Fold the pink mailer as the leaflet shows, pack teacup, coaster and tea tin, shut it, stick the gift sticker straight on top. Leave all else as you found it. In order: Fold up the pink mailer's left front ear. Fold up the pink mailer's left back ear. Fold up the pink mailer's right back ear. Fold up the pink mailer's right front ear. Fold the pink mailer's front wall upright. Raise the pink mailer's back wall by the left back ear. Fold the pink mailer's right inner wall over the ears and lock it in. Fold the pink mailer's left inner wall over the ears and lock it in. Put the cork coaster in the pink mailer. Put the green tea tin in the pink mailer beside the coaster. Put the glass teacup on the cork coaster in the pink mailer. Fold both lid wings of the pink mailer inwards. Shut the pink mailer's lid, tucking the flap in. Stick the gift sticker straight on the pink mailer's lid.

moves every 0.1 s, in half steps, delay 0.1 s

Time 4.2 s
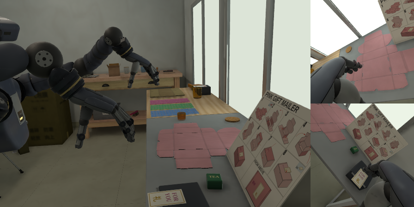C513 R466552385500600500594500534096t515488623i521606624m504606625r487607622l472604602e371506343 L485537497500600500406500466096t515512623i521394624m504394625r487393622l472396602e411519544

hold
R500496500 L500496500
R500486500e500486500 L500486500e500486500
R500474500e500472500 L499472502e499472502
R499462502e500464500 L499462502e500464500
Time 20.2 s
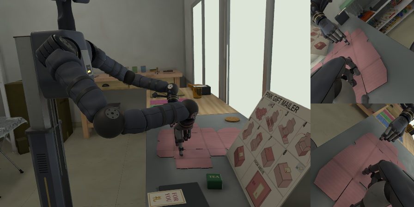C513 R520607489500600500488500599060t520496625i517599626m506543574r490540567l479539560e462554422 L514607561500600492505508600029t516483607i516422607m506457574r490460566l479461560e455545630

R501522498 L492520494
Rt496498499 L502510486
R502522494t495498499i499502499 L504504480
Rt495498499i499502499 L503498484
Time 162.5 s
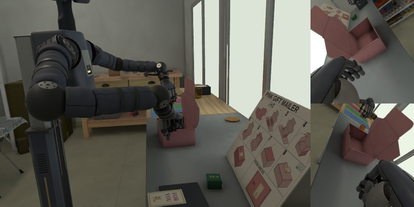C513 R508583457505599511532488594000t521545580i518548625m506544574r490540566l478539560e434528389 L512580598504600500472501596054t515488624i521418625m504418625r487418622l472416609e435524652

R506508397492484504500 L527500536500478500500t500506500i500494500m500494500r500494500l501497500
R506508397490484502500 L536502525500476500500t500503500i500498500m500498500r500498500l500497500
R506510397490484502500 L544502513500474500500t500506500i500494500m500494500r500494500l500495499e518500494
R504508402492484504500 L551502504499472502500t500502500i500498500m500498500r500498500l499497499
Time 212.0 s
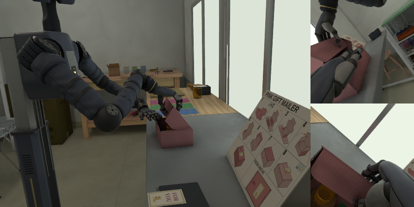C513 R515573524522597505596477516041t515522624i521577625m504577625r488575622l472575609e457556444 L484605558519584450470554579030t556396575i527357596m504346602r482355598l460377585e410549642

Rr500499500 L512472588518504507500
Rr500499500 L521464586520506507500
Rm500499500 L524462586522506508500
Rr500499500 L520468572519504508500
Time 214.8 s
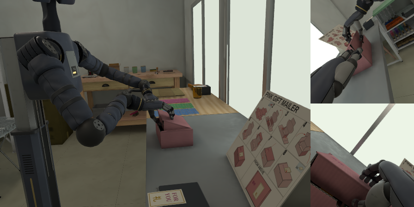C513 R507584523547588509587453515047t515518624i521579625m504579625r488576622l472575609e443565437 L488595588510594467471534589030t556396575i527357596m504346602r482355598l460377585e410532651

R497502500497500513500m500505500r500508500l500509500
R497504500497500513500t500490500i500510500m500509500r500510500l501509500
R498506499498500514500i500508500r500505500l500506500
R494512498498500514500t500491500i500510500m501509500r500505500l500506499e510492501
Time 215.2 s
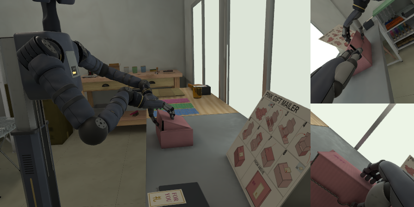C513 R505585523537593507591462517064t515509624i521588625m504588625r488586622l473586609e445565438 L488595588510594467471534589030t556396575i527357596m504346602r482355598l460377585e410532652

R491516498497500516500t500495500i500509500m501508500r500504500l500505499e509494502
R491526498495500522500m501506500r500504500l500504499e506498508
R496528499495500525500t500502500i500501500m500501500r500501500l500501500e507498511
R498528499496500520500t501508500i500493500m500495500l500501500e505498507
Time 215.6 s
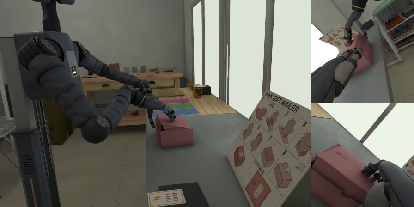C513 R503588523525597504595475518080t515503624i521598625m504598625r488591622l472592608e447564439 L488595588510594467471534589030t556396575i527357596m504346602r482355598l460377585e410532651

R500520500500500513500t501510500i500491501m500493501l500499500
R503492500t501509500i500493501r500499500
R503462500t500508500i500493501m500492501l500498501
R506444502t500508499i500494500m500493500r500499500 L500498500
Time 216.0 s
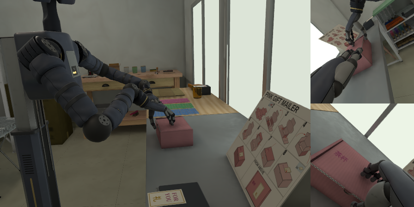C513 R503588523517598504597482518063t516513625i521590626m504592625r488590622l473588609e448563440 L488595588510594467471534589030t556396575i527357596m504346602r482355598l460377585e410532651

R506446502t500508499i500493499m500494499r500499500
R503468500t499491500i500499499m500497500r500496500
R501490498
hold
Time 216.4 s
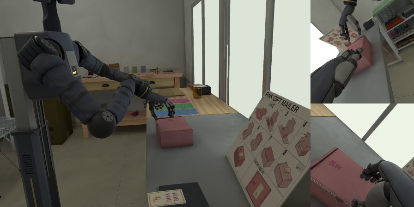C513 R503579523517598504597483518055t515515624i521584625m505586625r488587622l473589609e452560442 L488595588510594467471534589030t556396575i527357596m504346602r482355598l460377585e410532651

Rt500496500
R498500493498502499500
R489500457498508487500e484498460 L510498498502500501500
R482502416495512475500 L521496494
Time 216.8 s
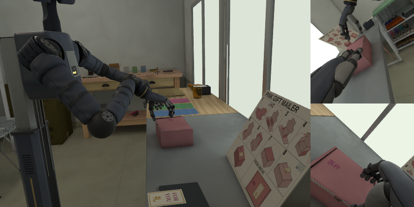C513 R503579521519598503597481516062t515508624i521585625m505586625r488586622l473589609e451560441 L489595588510594468471534589030t556396575i527357596m504346602r482355598l460377585e410532651

R477502397496514471500 L522492490503498500500
R476502396496514471500 L521492491504498501500
R479502398495514469500e436486415 L521492494
R479504401495516469500e435478419 L524494494503500500500
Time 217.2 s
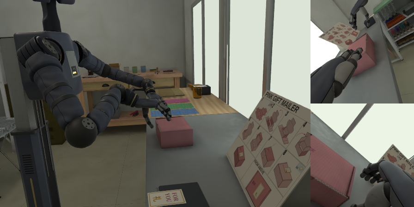C513 R499579499540591497591460507063t515508624i521585625m505586625r488586622l473589609e440560423 L494593587510595470470532590030t556396575i527357596m504346602r482355598l460377585e414533650

R479504401496516471500e433472425 L525496495504498501500
R479502398496514471500m499499500l500499500e433464430 L524494494
R479504398495514472500e436460436 L522494492503500500500
R480504399494514474500t500501500i500499500r500499500l500499500e441456443 L522494495503500500500
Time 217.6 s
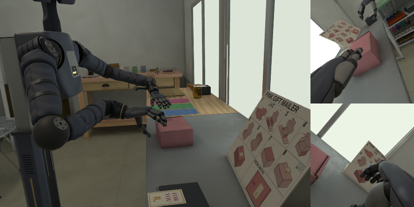C513 R496579476559580489580440499062t515508624i521585625m504586625r488586622l473588610e425554405 L499592585509596472469530590030t556396575i527357596m504346602r482355598l460377585e418534648

R480504399495512475500t501506500i500497500m500499500e447448448 L522494495502498501500
R480504399495512478500t500503500m500497500r500497500l500498500e455442451 L522494495503498503500
R481502398497510482500t500506500i500496500 L524492494
R483504396499508486500t500502500m500497500r500497500l500498500 L522494492503500500500
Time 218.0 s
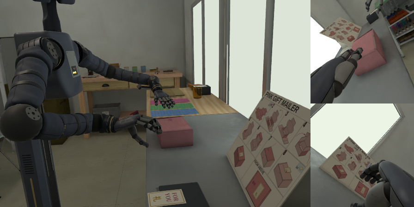C513 R492580453571567480567426494056t515512624i521583625m504583625r488584622l473586610e414542393 L504591585508596474468527591030t556396575i527357596m504346602r482355598l460377585e422535646

R483504399499506489500t500504500r500497500l500497500 L521494494504498501500
R483502399498506490500t501511499i500494500m500496499r500495500l500495500 L522494492
R481502398498504493500t500501500i500499500m500499500 L524494494503498500500
R483502396500504494500t500508499i500494500m500496500r500495500l500495500 L522494495e522494492
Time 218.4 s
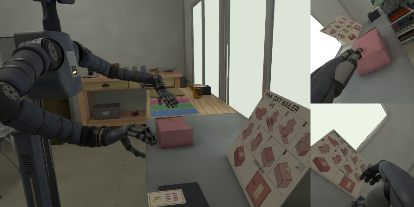C513 R488580430576561477561421492044t516520624i521578625m504580625r488579622l473581610e406526385 L509590583508597476467525591030t556396575i527357596m504346602r482355598l460377585e427535644

R481502398500504494500t499499500i500497500l500499500 L524492494503500500500
R481502398498504496500t500502500i500495500m500495500r500495500l500497500 L524494494504500501500
R484502398498504496500i500497500m500495500l500497500 L521496494
R483502399500504494500t500503500i500495500m500495500r500495500 L522494495503498500500
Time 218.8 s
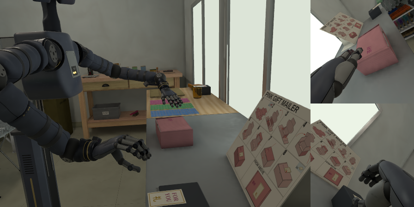C513 R485580407578557475557419492038t515521624i521573625m504575625r488574622l473577610e403512382 L514588582507597479467523592030t556396575i527357596m504346602r482355598l460377585e432535642

R481504398500504494500m500495500r500496500l500497500 L522494495503498500500
R482502404498504496500t500501500i500499500m500499500l500496500 L521494494502498501500
R489500441500502497500t501509498i500496499m500498499 L514496496502500501500
Rt500501500i500499500m500498500
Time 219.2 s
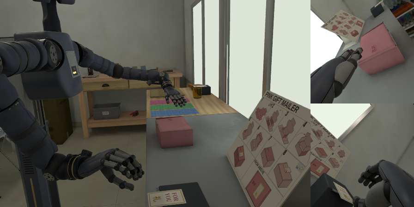C513 R481581385579554473554416491032t515523624i521570625m504571625r488570622l473573610e402504381 L519587581507598480465521591030t556396575i527357596m504346602r482355598l460377585e436535639

Rt500504500i500497500
Rt499497501i500501500
Ri500501500
hold
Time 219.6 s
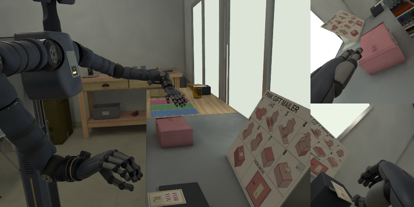C513 R481581385580554473554416491027t515526624i521567625m504569625r488569622l473572610e402504381 L519587581507598480466521592030t556396575i527357596m504346602r482355598l460377585e437535638

L498498499
hold
hold
hold
R508540499500500494500
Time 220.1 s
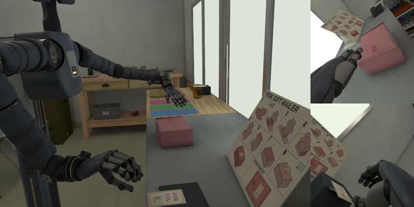C513 R481581385579554473554416491029t515525624i521568625m504569625r488569622l473572610e402504381 L519587581507598481466521592030t556396575i527357596m504346602r482355598l460377585e437534639

R517574499498502490500i500501500r500498500l500498500
R525560495498502493500t500504500i500499500m500499500
R532524493t500503500i500498500m500497500r500497500l500497500
R535506496i500499500m500499500
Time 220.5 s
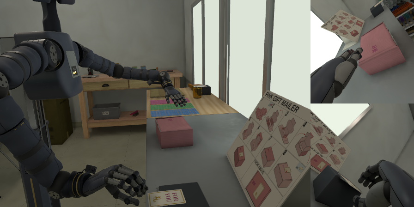C513 R485591385582550472550414491028t515526624i521569625m504569625r488568622l473570610e403518383 L519587581507598481466521592030t556396575i527357596m504346602r482355598l460377585e437535639

R532500496t501508498i500496499m500497499
R519500496t500501500i501500500m500499500
Rt500505499i500498500m500498500
R500500500t499496501i500500501m500500501
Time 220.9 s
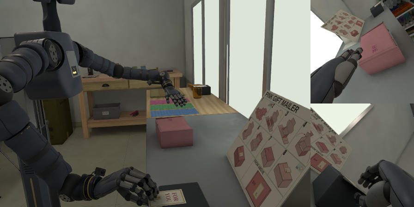C513 R491592384582550472550414491019t516532623i521566625m504566625r488566622l472569610e404521384 L519587581507598480466521592030t556396575i527357596m504346602r482355598l460377585e437534639

Rt500501500i500499500m500499500r500496500l500495500
Rt500500501i500498500m500497500l500496500
Rt500503501i500496500m500495500r500495500l500494500
Rm500495500r500495500l500494500
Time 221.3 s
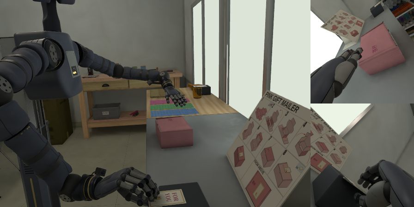C513 R491592384582550472550414491018t515531624i521565625m504564625r488563622l472565610e404521384 L519587581507598480466521592030t556396575i527357596m504346602r482355598l460377585e437534639

Rt500504500i500496500m500495500r500495500l500494500
Rt500505500i500495500m500495500r500495500l500494499
Rt500505500m500495500r500495500l500494499
Rt500505500i500495500m500495500r500494500l500495500
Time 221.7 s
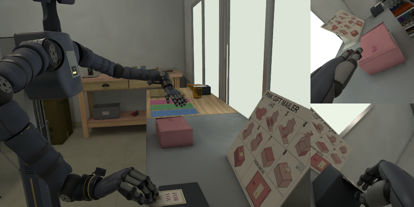C513 R491592383582550472550414491009t515535625i521560625m504558625r488557622l472558609e404521384 L519587581507598481466521592030t556396575i527357596m504346602r482355598l460377585e437534639

Rt500506500i500495500m500495500
Rt500501500i500495500m500499500
Rt500506498i500498499m500498499r500498500l501498500
Rt501513495i500495497m501496497
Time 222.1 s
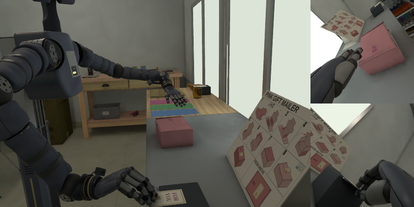C513 R491592384582550472550414491002t515538625i521556626m504555626r488551622l472553609e404521384 L519587581507598480466521592030t556396575i527357596m504346602r482355598l460377585e437534639

Rt502519493i499492496m501494497l500499500
R500502500500500500500r500496498
Rt502515494i499492497m500493497
hold
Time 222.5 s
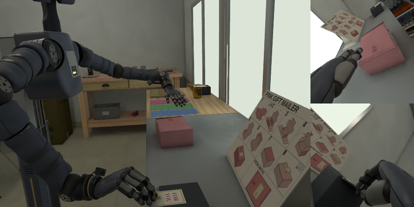C513 R491592383582550471549413492000t515542624i521555625m504555626r487552622l472551609e404521384 L519587581507598480466521592030t556396575i527357596m504346602r482355598l460377585e437534639

Rr501495498
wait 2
R500490500
R500476500
R498456499
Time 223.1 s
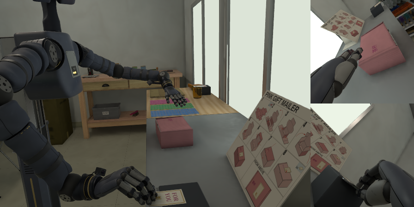C513 R491591384582549471549413492000t515542624i521555625m504553625r487550622l472551609e404520383 L519587581507598480466521592030t556396575i527357596m504346602r482355598l460377585e437535639

R497440500
R498432506i500491497r500500501
R500438516
R507458545498500499500t501512495r500501500
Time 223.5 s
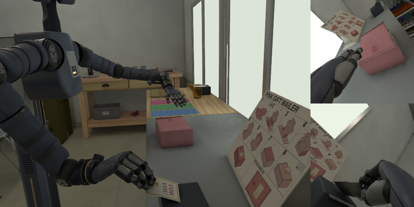C513 R491579384582550471550414491000t516543623i521555625m504553625r488547621l472551609e403509382 L519587581507598481466521592030t556396575i527357596m504346602r482355598l460377585e437534639

R516482577
R519494595498498499500
R519498602497498500500
R519500605497498500500
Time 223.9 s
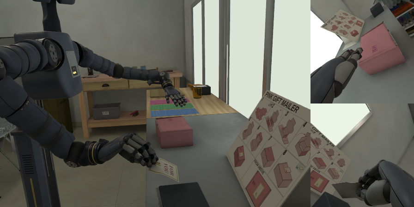C513 R493573399582549471549413492000t516543623i521554625m504553625r488548621l472551609e404509382 L519587581507598481466521592030t556396575i527357596m504346602r482355598l460377585e437535639

R520500603497498500500e518564513
R520498603497498500500e526568519
R520498603497498500500
R520500603497498500500
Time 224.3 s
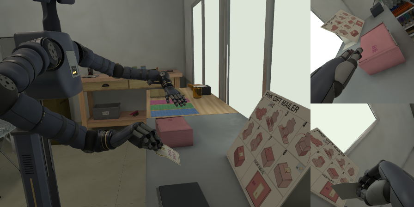C513 R498573422582549471550413495000t516543623i521554625m504553625r488548621l472551609e407524385 L519587581507598481466521592030t556396575i527357596m504346602r482355598l460377585e437534639

R520500603497498497500
R520500603497498497500
R519500602497498500500e540576552
R519498602e543570557
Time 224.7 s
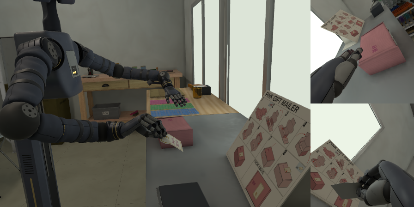C513 R502573445583548470549413497000t516543623i521554625m504553625r488548621l472551609e414542394 L519587581507598481466521592030t556396575i527357596m504346602r482355598l460377585e437534639

R520500603497498500500e541568566 L500500500
R519500605497498500500e540564573
R519498605497498500500e542558577
R520498603497498500500t500511496i499491496e541552582
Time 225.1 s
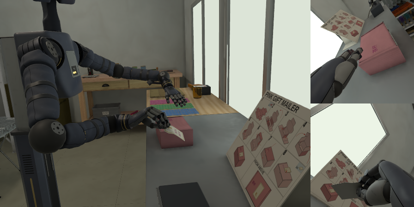C513 R506573469583548470550413499000t516543623i521554625m504553625r488548621l472551609e423558409 L519587581507598481466521592030t556396575i527357596m504346602r482355598l460377585e437534639

R519500602497498500500e538544585
R519500602497498500500e537536589
R519500602e536530591
R520498603498498499500e533524594
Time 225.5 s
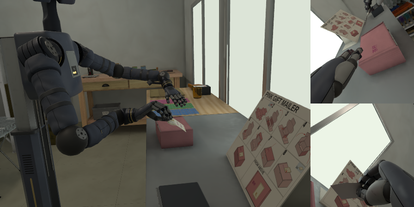C513 R510572492583547469550413502000t515543623i521554625m504553625r488548621l472551609e432568428 L519587581507598481466521592030t556396575i527357596m504346602r482355598l460377585e437534639

R520498603497496500500e531516594
R517500604e528510594
R517502598497498500500e525504592
R510514572
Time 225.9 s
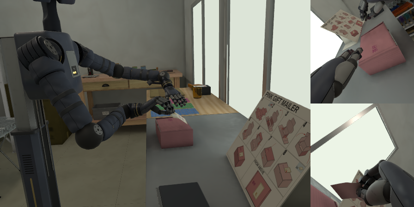C513 R514572515583546470550413504000t515543623i521554625m504553625r488548621l472551609e439572450 L519587581507598481466521592030t556396575i527357596m504346602r482355598l460377585e437534639

R501528540
R490530515
R483524501
R483524496
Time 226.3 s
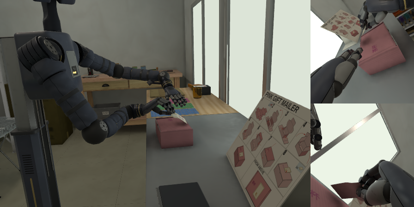C513 R515577526583546469550413505000t515543623i521554625m504553625r488548621l472551609e439573461 L519587581507598480466521592030t556396575i527357596m504346602r482355598l460377585e437534639

R484524497t501511496m501494497
R486524498
R488524498
R493516499
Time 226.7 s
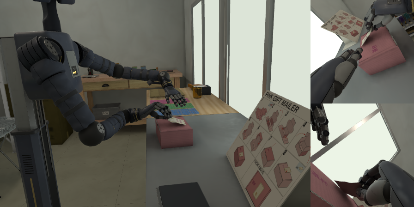C513 R511582525584546470550413506000t515543623i521554625m504553625r488548621l472551609e436575460 L519587581507598480466521592030t556396575i527357596m504346602r482355598l460377585e437534639

hold
hold
hold
R497498497 L494508458500498500500
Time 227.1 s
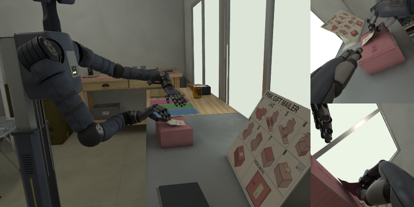C513 R510584525584546470550413505000t515543623i521554625m504553625r488548621l472551609e435575460 L519587581507598480466521592030t556396575i527357596m504346602r482355598l460377585e437534639

R494498498 L486516417
R494500498 L482518401
R494500498500498500500 L483518402e521512476
L484522411500498500500
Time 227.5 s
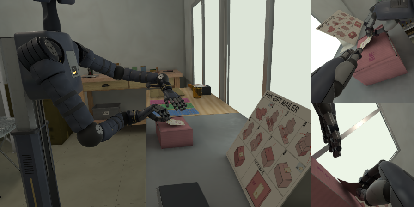C513 R509584525584546470550413505000t515543623i521554625m504553625r488548621l472551609e435575460 L517590566507598481465521591030t556396575i527357596m504346602r482355598l460377585e439537635

L488524424
L490532453
L496538481
R500500500 L498534496
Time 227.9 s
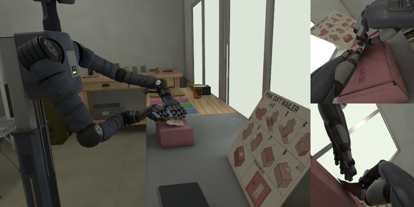C513 R509584525584546471550413506000t515543623i521554625m504553625r488548621l472551609e435575459 L514596550507598481464520591030t556396575i527357596m504346602r482355598l460377585e443541630

L498528499
L499526502i500501502
Rt501509497i499494498m500495497 L499530502i500501502
Rt500503499i500498499m500498499 L499526502m499504504
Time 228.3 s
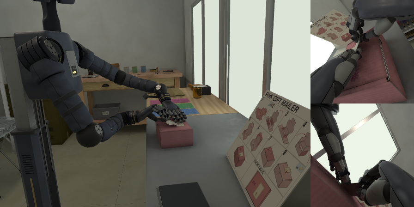C513 R509584525584546470550413506000t515542624i521553625m504553625r488548621l472551609e435575459 L514601550508597479464523591032t556396575i527354594m505343598r482354596l460377585e442544628

Rt500499500i500501500m500501500r500501500l500501500 Lm499505506r501503503
Rt500498500i500503500m500502500r500502500l500503500 Li500504505m498506507r501504504
Rt500497500i500504500m500503500r500504500l500504500 Lm498505506
Ri500503500m500503500r500504500l500504500 Li499505506m498506507r500503504
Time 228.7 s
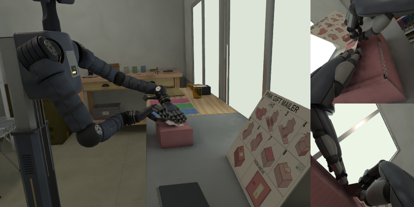C513 R509584525584546471549413506000t516540624i521554624m504555626r488549621l472553609e435575459 L514602549510597477464525590033t556396575i527353593m505343597r482353594l460377585e441545628

Ri500501500 Li499506507
Rt500500499 Li499506507m498506507r501503505
Rt499497499i500502500m500504500r500505500l500504500 Li499507508m498506508r501504505
R500494500t499495500i500504501r500509501l500506500 Li499507508m498507508r501505506
